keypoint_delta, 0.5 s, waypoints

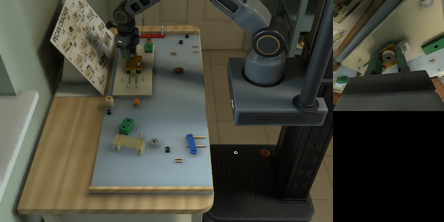R -175 943 1308, 0 100 0, 49 0 87, 35. Base. Camera 1025, -2 70 72, 100 2 0

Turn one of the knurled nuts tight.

R499500500556501503446501500 B500500500
